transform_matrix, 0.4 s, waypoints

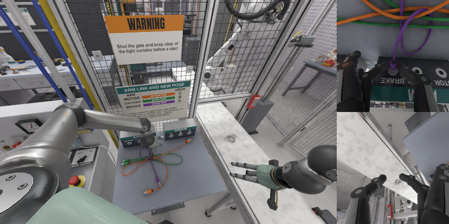R 450 -250 1085, 34 0 -94, 0 100 0, 29, tips 0 -24 145, 23 98 133, 0 22 147, -23 98 133. L 526 321 920, 39 25 -89, -53 85 1, 10, tips 0 15 144, 23 -78 145, 0 -12 145, -23 -77 145. Base. Head 21 42. Camera 132 30 1640, 69 27 -67, 37 -93 0
right matrix: -0.940 -0.003 0.341 0.450 -0.003 1.000 0.000 -0.250 -0.341 -0.001 -0.940 1.085; gripper: 0.029; thumb: 0.000 -0.024 0.145; index: 0.023 0.098 0.133; middle: 0.000 0.022 0.147; ring: -0.023 0.098 0.133
left matrix: -0.754 -0.527 0.391 0.526 -0.463 0.850 0.252 0.321 -0.465 0.009 -0.885 0.920; gripper: 0.010; thumb: 0.000 0.015 0.144; index: 0.023 -0.078 0.145; middle: 0.000 -0.012 0.145; ring: -0.023 -0.077 0.145
base: 0.000 0.000 0.000
head: 0.374 0.733

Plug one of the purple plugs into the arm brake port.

right gripper: 0.028; index: 0.023 0.103 0.129; ring: -0.023 0.103 0.129
left matrix: -0.754 -0.524 0.396 0.533 -0.460 0.852 0.252 0.326 -0.469 0.009 -0.883 0.920; gripper: 0.000; thumb: 0.000 -0.010 0.130; index: 0.023 -0.077 0.145; middle: 0.000 0.026 0.120; ring: -0.023 -0.078 0.145
head: 0.371 0.732
